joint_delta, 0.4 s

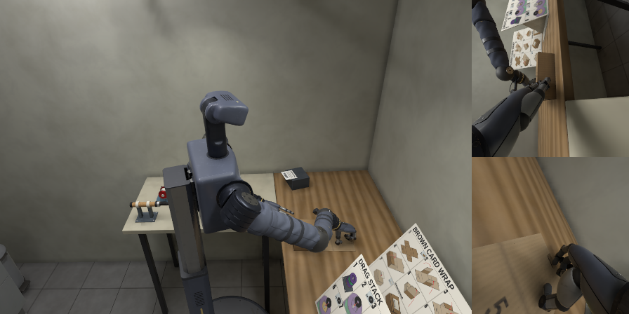R joints 53 5 -91 55 14 -57 66, 618 -25 1, 9 -25 -96, 99 17 5, 25, tips 17 19 106, 16 75 108, 6 43 75, -10 40 66, -21 39 59. L joints -28 36 -19 113 22 -13 -54, 373 201 28, 68 15 -72, -35 93 -14, 30, tips 56 -104 74, 26 -143 98, 4 -154 102, -18 -145 97, -40 -123 85. Torso joints 837. Base. Camera -97 -981 1192, 18 83 -52, 97 -25 -6

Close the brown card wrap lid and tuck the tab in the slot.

R537471536413639501354499t500500500i500498500m500500500r500499500l500500500 L503482507499484466495485t500500500i496498495m512512511r500501500l500500500 B500500500
